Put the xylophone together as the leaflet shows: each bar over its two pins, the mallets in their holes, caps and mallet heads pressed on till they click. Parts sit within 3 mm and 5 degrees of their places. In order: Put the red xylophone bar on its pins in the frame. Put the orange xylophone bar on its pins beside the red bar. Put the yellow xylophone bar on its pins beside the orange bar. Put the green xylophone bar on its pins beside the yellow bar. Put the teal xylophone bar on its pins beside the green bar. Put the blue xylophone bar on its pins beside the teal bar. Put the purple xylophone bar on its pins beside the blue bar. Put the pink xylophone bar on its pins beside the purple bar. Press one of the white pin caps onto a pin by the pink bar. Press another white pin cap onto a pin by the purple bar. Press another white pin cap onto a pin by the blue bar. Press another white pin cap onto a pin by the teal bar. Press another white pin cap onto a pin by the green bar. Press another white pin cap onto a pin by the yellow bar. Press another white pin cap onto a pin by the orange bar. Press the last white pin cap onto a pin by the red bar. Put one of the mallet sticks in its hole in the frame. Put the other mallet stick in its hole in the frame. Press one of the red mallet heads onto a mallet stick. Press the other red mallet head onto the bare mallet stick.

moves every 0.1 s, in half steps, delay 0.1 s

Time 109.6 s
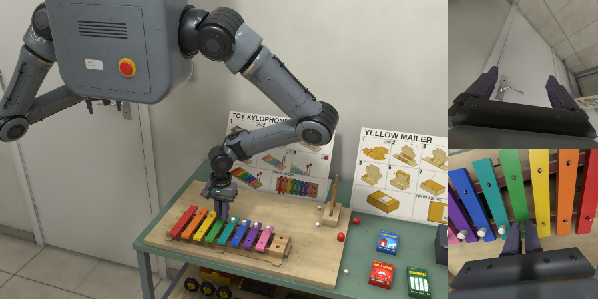C527 R492721556500600500407500536013e557621520 L380662653488588546403500476094e332632561

R501504498
R501496498
R501494498
hold
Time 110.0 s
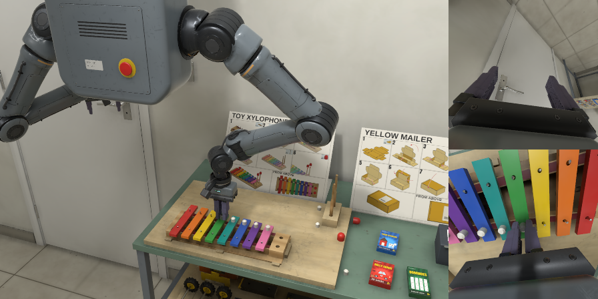C527 R492721556500600500407500536013e557622520 L380662653488588546403500476094e332633561

hold
R500496500
hold
R500500500
R500504500500500500510
R498504499500500500509
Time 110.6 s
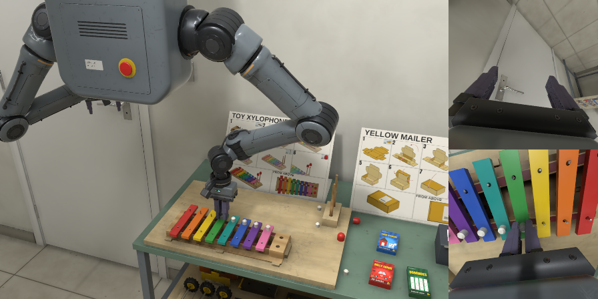C527 R492720556500600500407500536013e557622520 L380661653488588546403500476094e332633561

hold
hold
R500500500
hold
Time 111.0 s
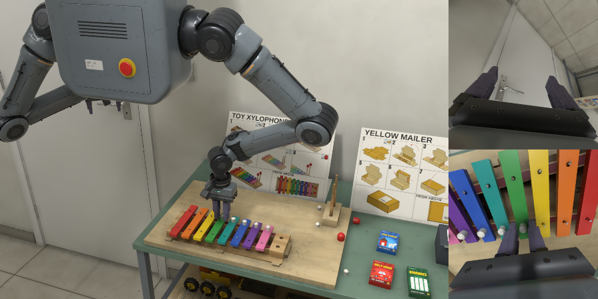C527 R492721556500600500407500536022e557622520 L380662653488588546403500476094e332633561

R502498501
R500486500
R503470500500500500497
R516450490
